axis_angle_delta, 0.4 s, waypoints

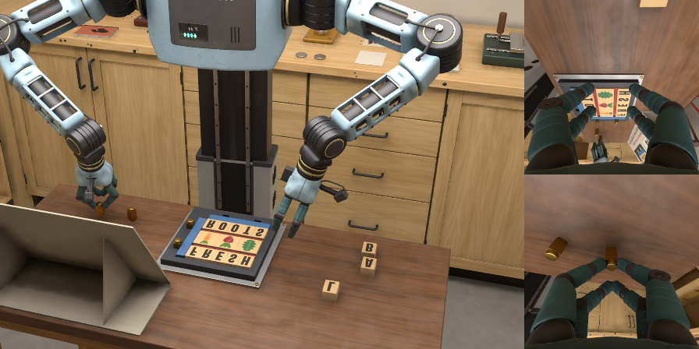R 230 -267 50, -33 -9 -94, 24 -97 1, 9, tips 19 -13 130, 19 13 130, -19 5 130, -19 -4 130. L 350 214 129, -2 -31 -95, 100 -9 1, 45, tips 19 31 131, 19 -31 131, -19 -31 131, -19 31 131. Base. Camera 1584 391 991, -84 -16 -51, -19 98 0

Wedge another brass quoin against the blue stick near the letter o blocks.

right position: -0.5 4.2 4.9; rotation: 0.07 -0.11 -0.99 2.7; gripper: 0.0; thumb: 0.0 2.2 -1.1; index: 0.0 -3.3 -2.2; middle: 0.0 -3.1 -2.3; ring: 0.0 3.1 -2.4
left position: 0.0 0.0 0.0; gripper: 4.6; index: 0.0 0.0 0.0; middle: 0.0 0.0 0.0; ring: 0.0 0.0 0.0
base: 0.0 0.0 0.0
